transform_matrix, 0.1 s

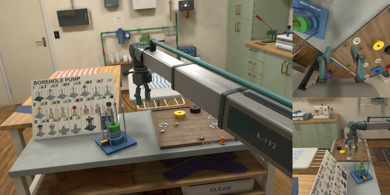R 875 308 170, 0 0 -100, 76 -65 0, 57. Camera -205 356 581, 94 -5 -35, -9 -99 -8
matrix: 0.649 0.761 -0.001 0.875 0.761 -0.649 0.002 0.308 0.001 -0.002 -1.000 0.170; gripper: 0.057

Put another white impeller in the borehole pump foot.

matrix: 0.529 0.849 -0.001 0.894 0.849 -0.529 0.002 0.262 0.001 -0.002 -1.000 0.122
